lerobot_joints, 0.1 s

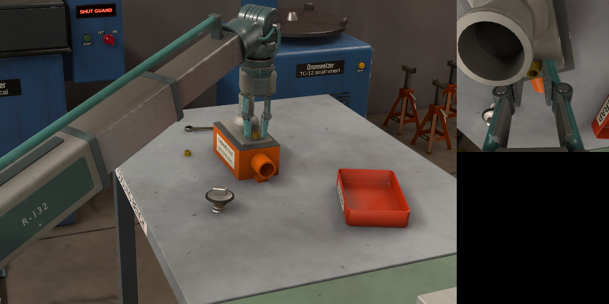R joints -33 105 172 172 0 -105 137, 703 424 104, 0 0 -100, 97 -24 0, 21. Torso joints 617. Base. Camera 197 -816 635, 31 86 -40, 94 -33 2
{"j1.pos": -33.0, "j2.pos": 104.8, "j3.pos": 171.9, "j4.pos": 171.9, "j5.pos": 0.1, "j6.pos": -104.6, "j7.pos": 137.2, "grip.pos": 22, "t1.pos": 616.5, "forward.pos": 0.0, "left.pos": 0.0, "turn_left.pos": 0.0}

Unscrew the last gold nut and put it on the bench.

{"j1.pos": -33.0, "j2.pos": 104.8, "j3.pos": 171.9, "j4.pos": 171.8, "j5.pos": 0.1, "j6.pos": -104.6, "j7.pos": 137.2, "grip.pos": 0, "t1.pos": 616.5, "forward.pos": 0.0, "left.pos": 0.1, "turn_left.pos": 0.0}
